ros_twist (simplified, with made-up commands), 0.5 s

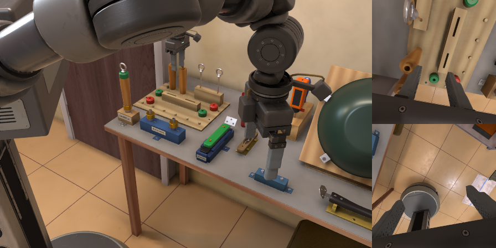R 543 -325 370, 0 0 -100, 0 -100 0, 110. L 494 520 157, 0 0 -100, -66 -75 0, 43. Base. Camera 337 -793 771, 12 81 -57, 99 -14 0

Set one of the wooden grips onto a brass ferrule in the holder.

right_twist: {linear: {x: 0.000, y: 0.000, z: 0.000}, angular: {x: 0.00, y: 0.00, z: 0.00}}
right_gripper: {position: 0.110}
left_twist: {linear: {x: 0.047, y: 0.075, z: -0.008}, angular: {x: 0.00, y: 0.00, z: 0.00}}
left_gripper: {position: 0.043}
cmd_vel: {linear: {x: 0.000, y: 0.000}, angular: {z: 0.000}}
